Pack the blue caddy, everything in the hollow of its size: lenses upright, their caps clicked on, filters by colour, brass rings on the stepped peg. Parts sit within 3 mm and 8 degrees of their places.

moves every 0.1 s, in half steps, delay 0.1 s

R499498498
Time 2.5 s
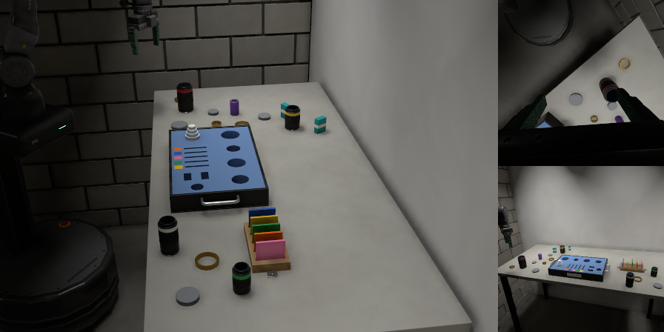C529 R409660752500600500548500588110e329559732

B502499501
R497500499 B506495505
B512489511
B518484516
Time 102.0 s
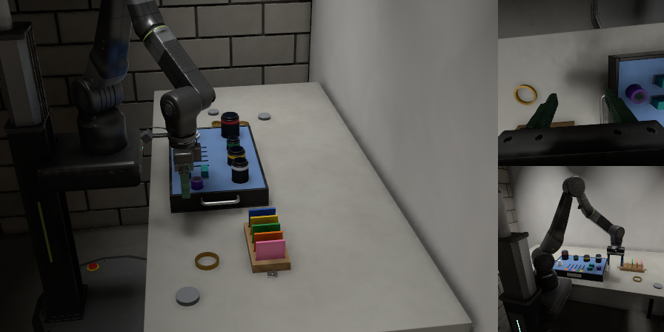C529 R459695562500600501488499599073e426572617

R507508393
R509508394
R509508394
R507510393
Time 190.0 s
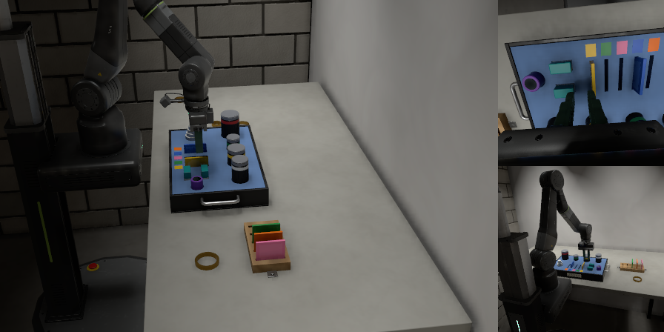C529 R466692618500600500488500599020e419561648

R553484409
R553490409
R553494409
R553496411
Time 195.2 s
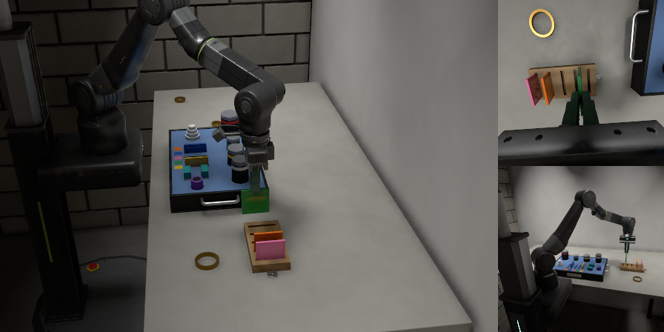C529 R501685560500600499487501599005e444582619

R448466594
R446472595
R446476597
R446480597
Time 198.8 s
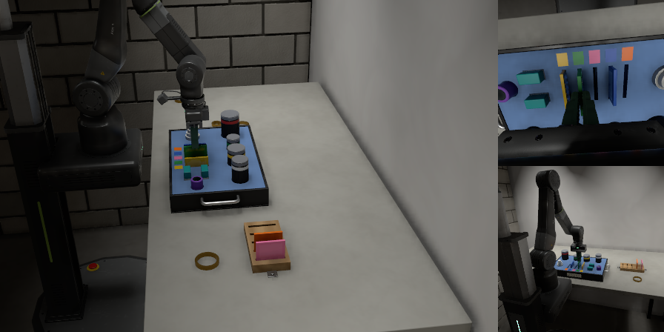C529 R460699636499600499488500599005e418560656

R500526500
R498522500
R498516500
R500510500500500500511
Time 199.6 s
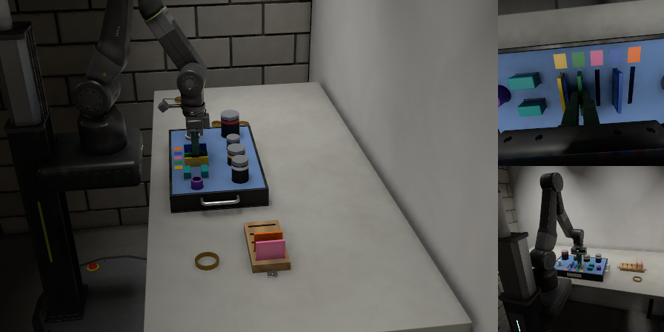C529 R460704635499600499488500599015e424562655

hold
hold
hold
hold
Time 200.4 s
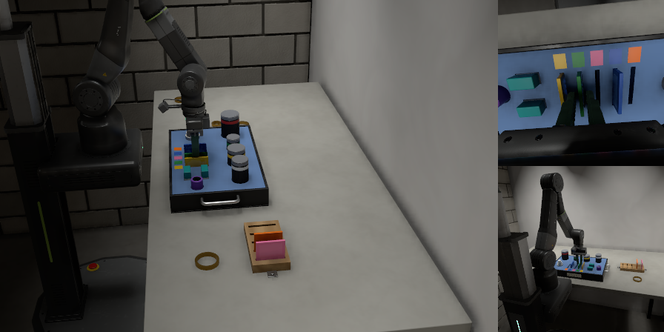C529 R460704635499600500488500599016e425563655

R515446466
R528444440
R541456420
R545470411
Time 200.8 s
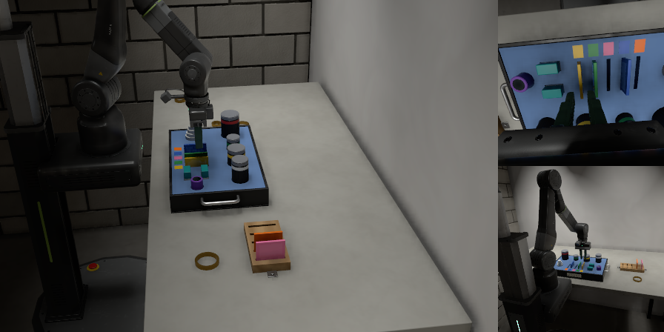C529 R466692624499600500488500599020e417560652

R547482408
R547490408
R548494406
R548496406
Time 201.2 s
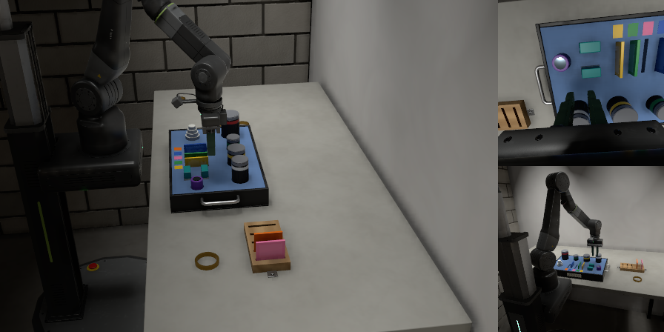C529 R475689606499600500488500599020e423563645

R547496408
R545496407498498498500
R545496407
R547496408
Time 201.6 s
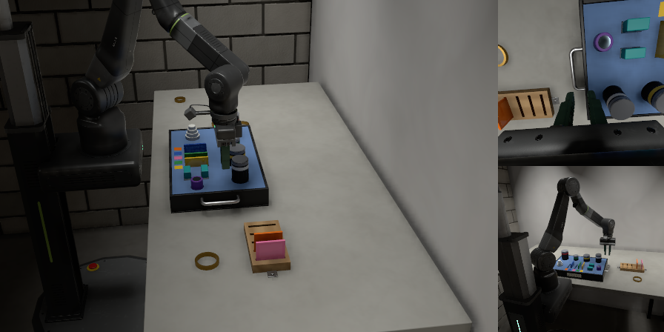C529 R485689585500600500487500599020e432569634

R547496408
R545496407
R545498409
R547500410
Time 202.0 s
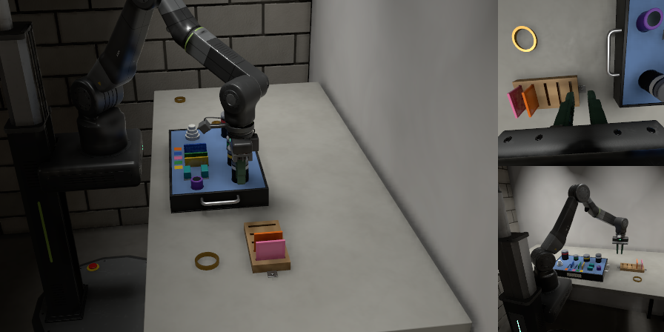C529 R496688565500600500487500599020e441578622

R547506408
R545512409
R542526415
R538538424
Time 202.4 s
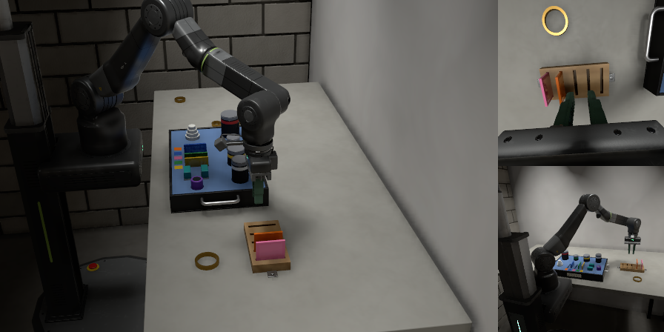C529 R506690544499600500487500599020e450591610

R525544448
R511540474
R502522492
hold
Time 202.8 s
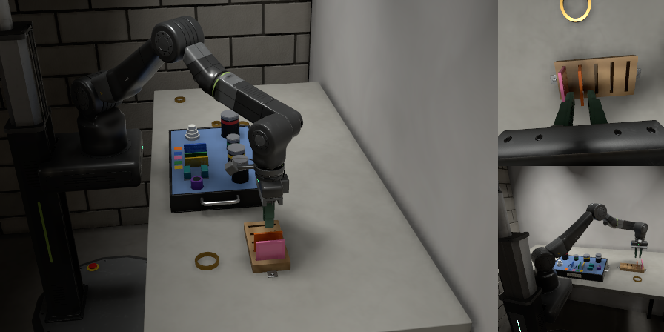C529 R511699534500600500487500599020e456605601

hold
hold
R500498502
hold
R498506502
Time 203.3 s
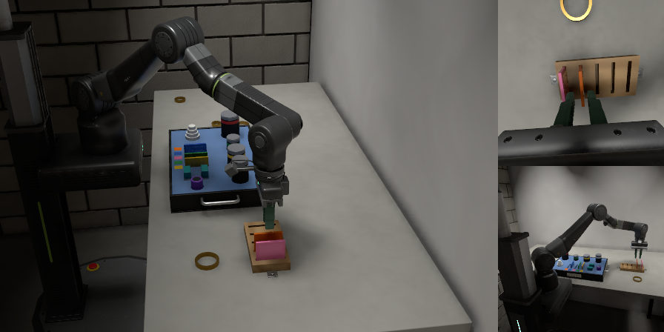C529 R511700534500600500487500599020e456606601

R497522504
R497534504
R500538502500502500500
R498536502
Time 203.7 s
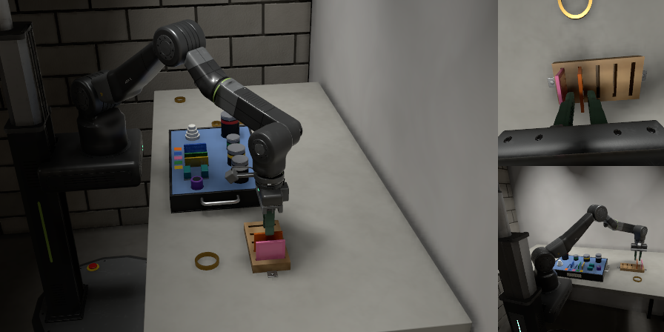C529 R511705535500600500487500599020e457607600

R498532502
R498518502
R498508502
R498500502
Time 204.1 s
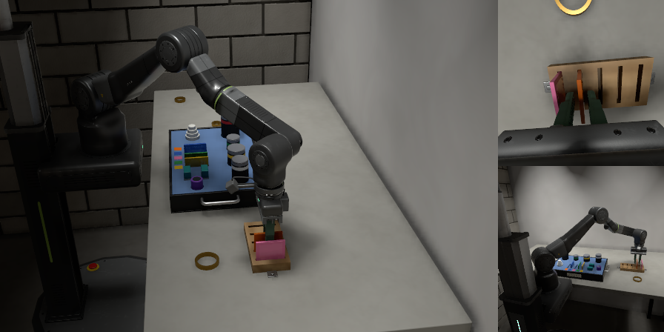C529 R511711535500600500488500599020e459611599

hold
R498496502500500498480
hold
R498498502500500500500
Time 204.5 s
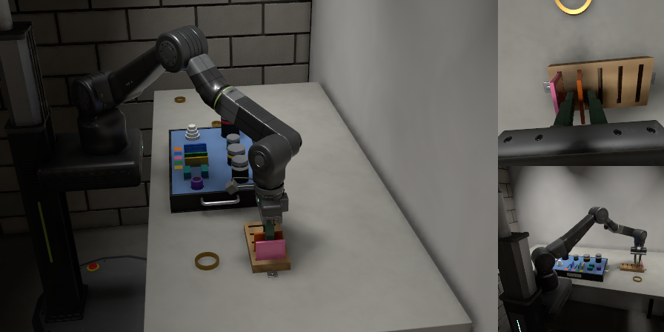C529 R511711535500600500488500599020e459611599

hold
hold
hold
hold
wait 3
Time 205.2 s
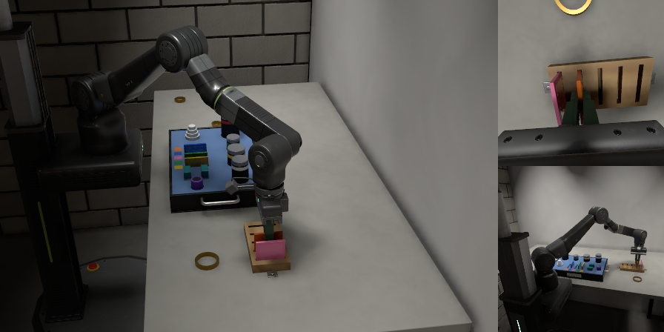C529 R511711535500600500488500599005e459611599

R497496504
hold
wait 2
R498482502
R498464502
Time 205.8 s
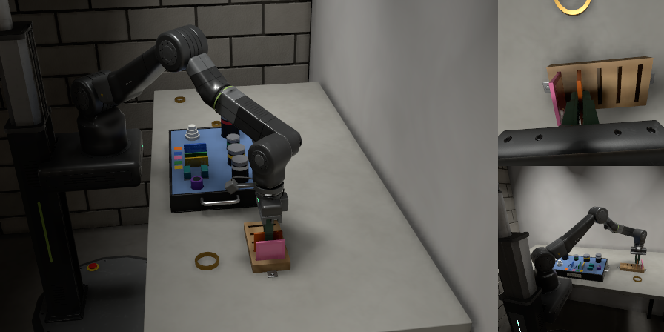C529 R511711535500600500488500599005e459610599

R495442505
R491428514
R485418534
R477416554
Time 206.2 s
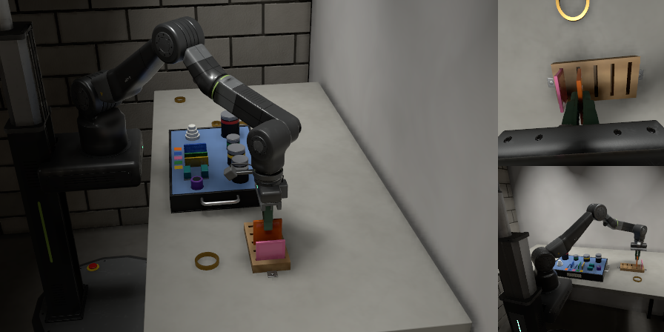C529 R510700536500600500488500599005e456604602

R467426571
R463440582
R459452590
R459462594
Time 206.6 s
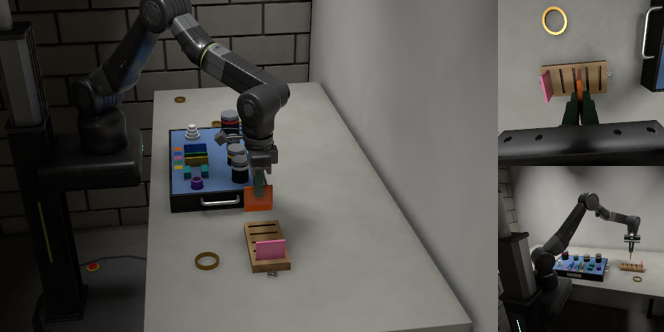C529 R504685550500600500488501599005e447587613

R456470595
R456474597
R455478599
R455482599
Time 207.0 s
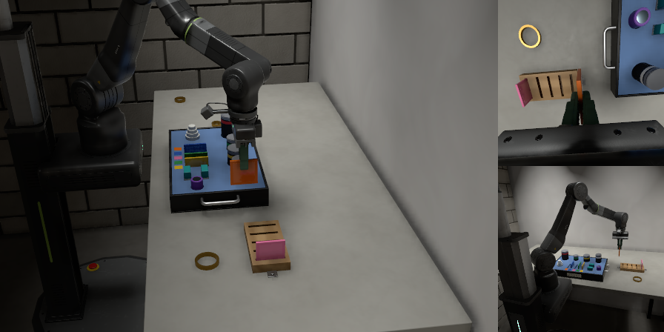C529 R496678570500600499488501599005e437574627

R455486599
R455488599
R455490599
R455492599
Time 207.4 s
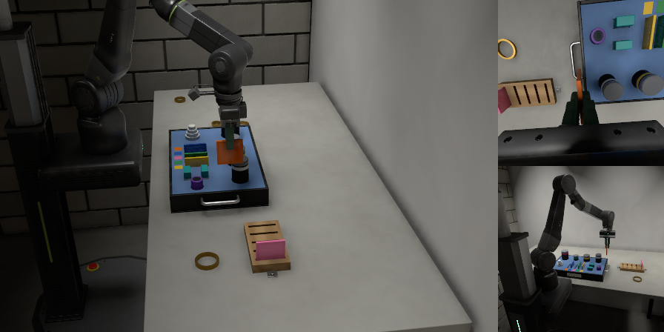C529 R485675594500600499488501599005e423563642

R455494599
R455496599
R455498599
R455502599
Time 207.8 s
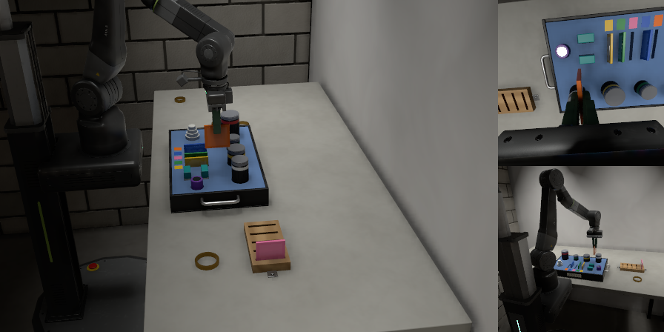C529 R477674613500600499488501599005e413559650

R455506599
R455510599
R458518598
R459526594
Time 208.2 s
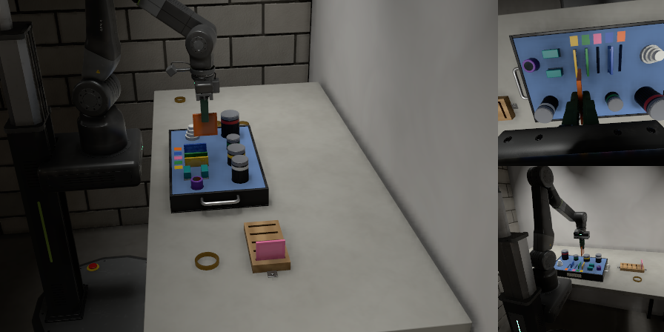C529 R467676635500600499488501599005e401556657

R462536586
R468548575
R477560554
R487564536
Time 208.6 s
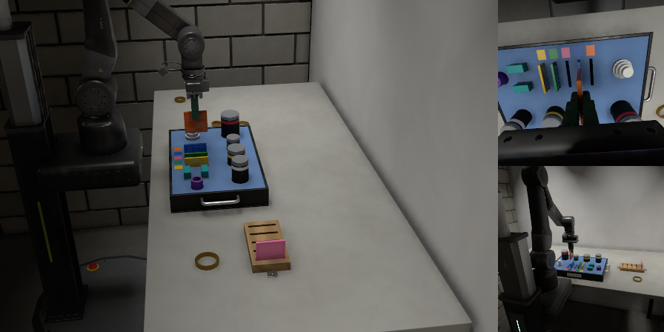C529 R459684653500600499488501599005e398556661

R494556519
R497542505
R500522500
hold
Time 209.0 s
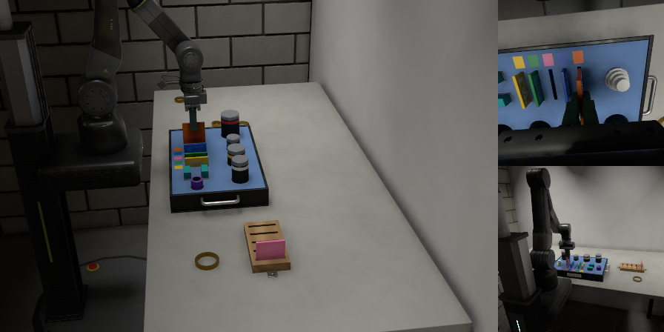C529 R457696658500600500488500599005e410558664

hold
hold
hold
hold
R500502500
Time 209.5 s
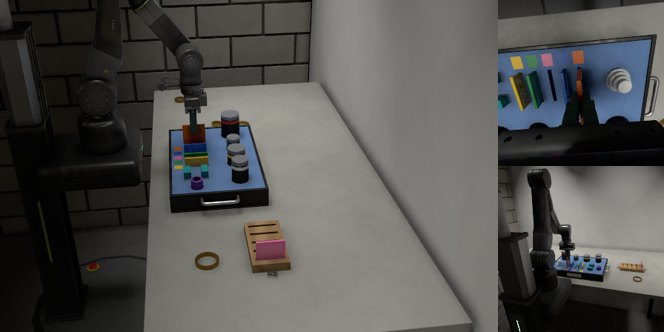C529 R457696658500600500488500599005e410558664

hold
R500500498
hold
hold
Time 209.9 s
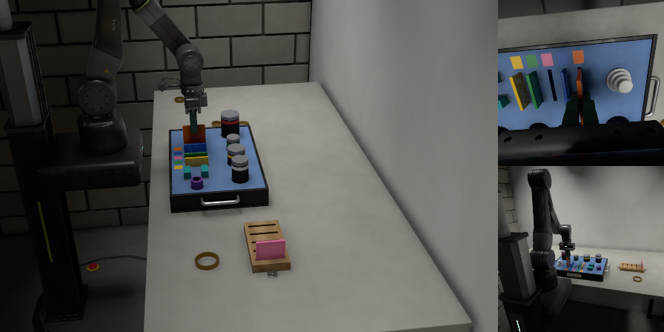C529 R457697658500600500488500599005e411558664

R500506502
R500512502
R498514500
R498514498
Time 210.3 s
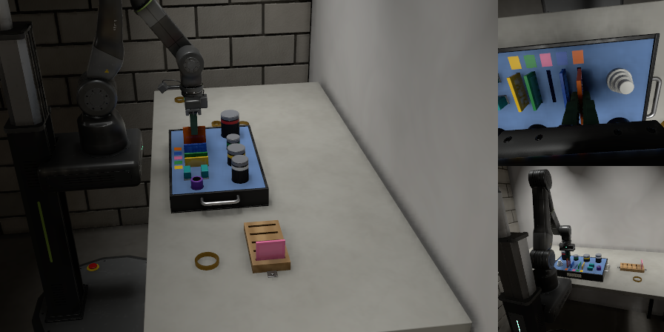C529 R457698658500600500488500599005e413559665

hold
R500502500
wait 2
R500516500
R500532500
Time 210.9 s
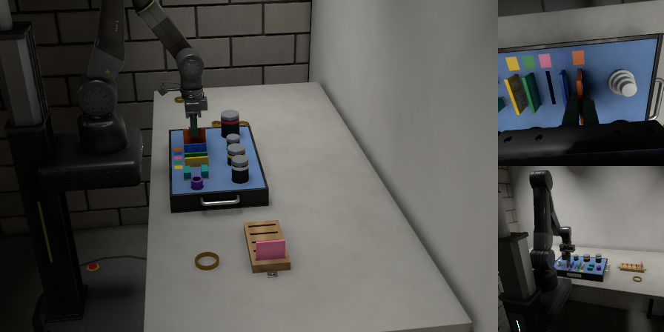C529 R457700658500600500488500599005e415559665

R500538500
R498534500
R498522500
R498510500500500500511
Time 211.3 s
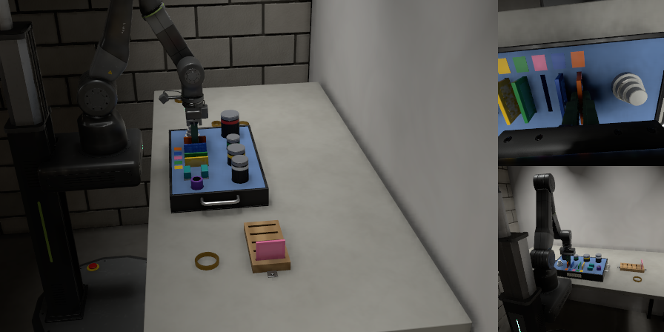C529 R457708658500600500488500599005e426563668

R498504500
hold
hold
hold
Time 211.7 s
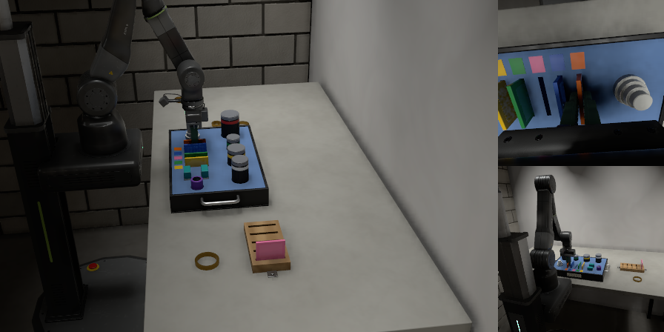C529 R457709658500600500488500599016e427564668

hold
hold
hold
hold
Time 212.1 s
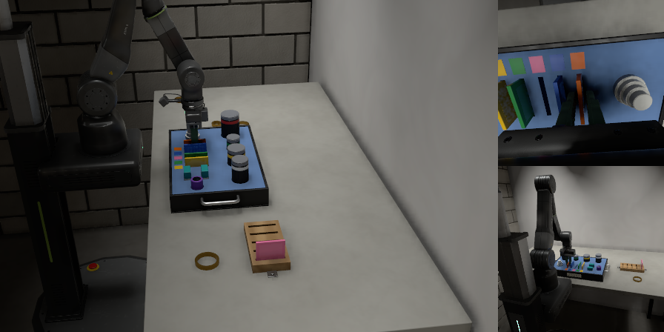C529 R457709658500600500488500599016e427564668

hold
hold
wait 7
R500476500
R501450496500500500504
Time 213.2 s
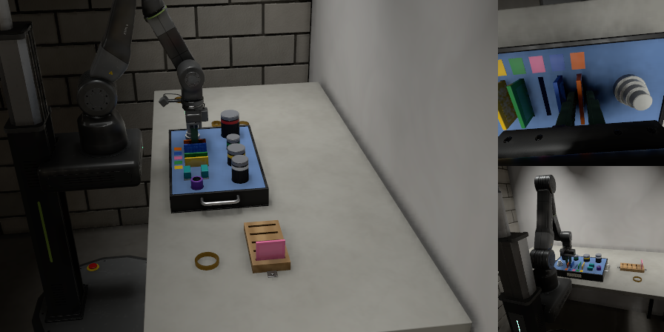C529 R457709658500600500488500599016e427564668

R507430475
R518424451
R532438425
R539460408
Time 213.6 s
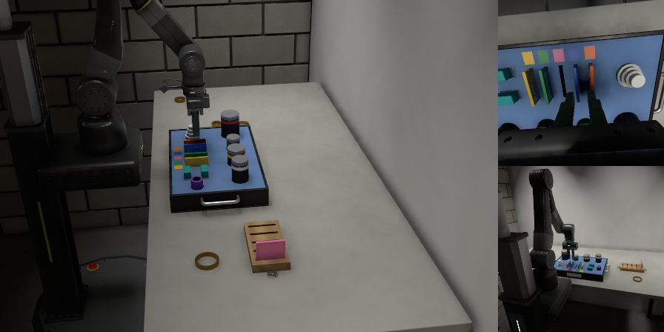C529 R460694651500600500488500599020e412558662

R543480399
R544488395
R544494393
R544498395
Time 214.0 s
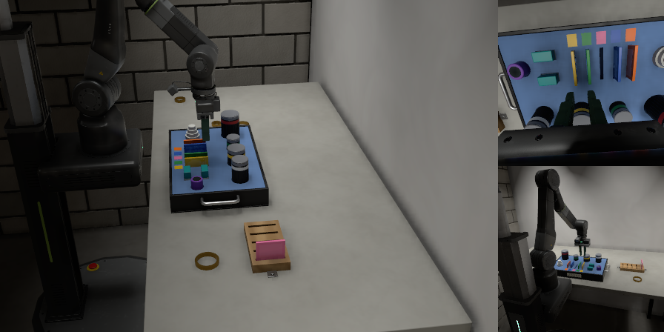C529 R470689629500600501488499599020e415559655

R544498395
R544498395
R544500395
R542500394
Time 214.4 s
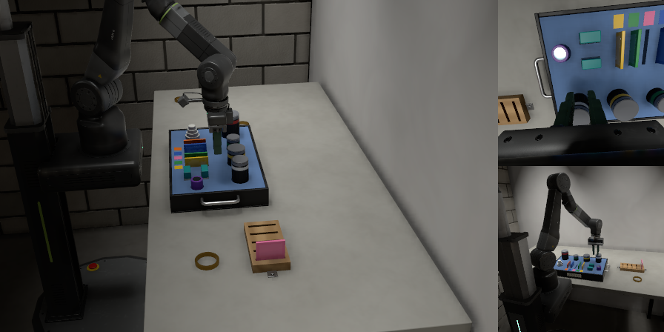C529 R480689603500600500488499599020e427565642

R541498396
R541498396
R543498397
R543496397
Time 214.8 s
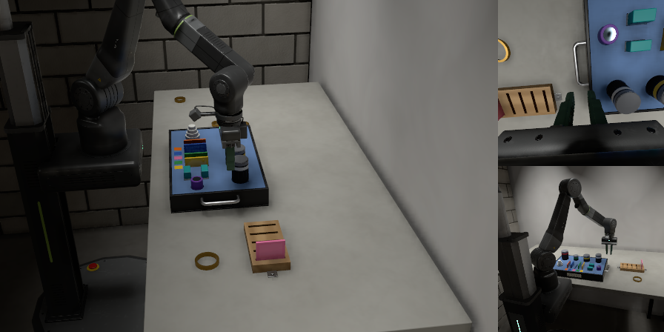C529 R490688580500600500488500599020e437573629

R541496398
R541496398
R541498398
R541500398
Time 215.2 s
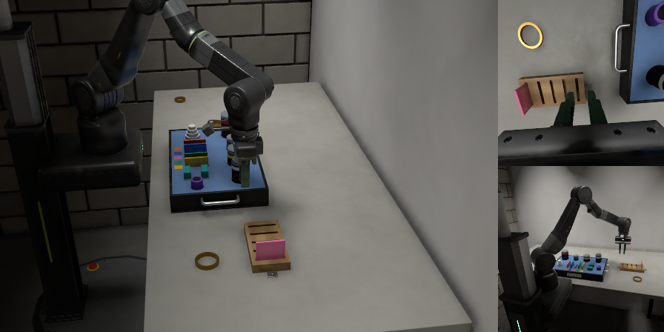C529 R498688560499600500488500599020e443580620

R541504398
R543510400
R540524402
R536536411
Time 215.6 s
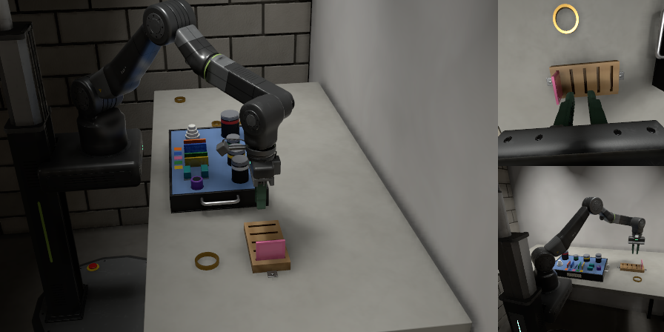C529 R508690538499600500488500599020e451596606

R523544439
R512544470
R504524491
hold
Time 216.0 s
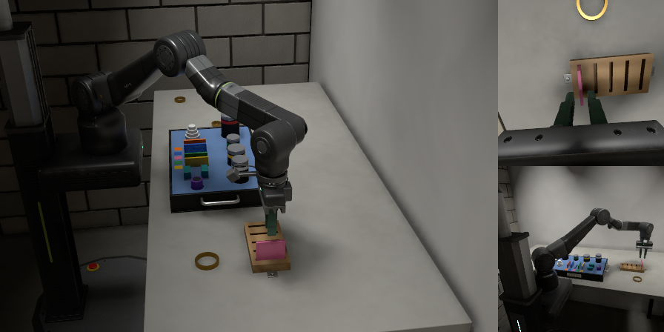C529 R513700526499600500488500599020e458613596

R498498502
hold
hold
hold
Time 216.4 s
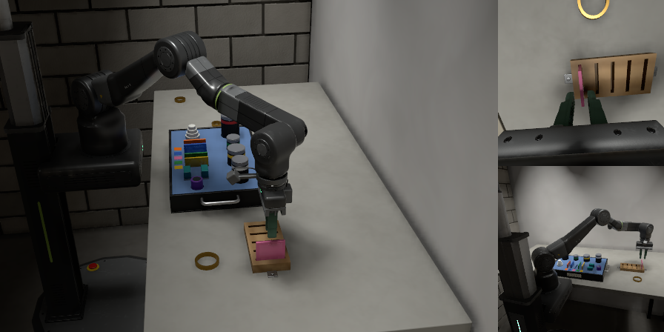C529 R512700526500600500488500599020e458613596

R497496504
hold
R497496504
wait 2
R496514501
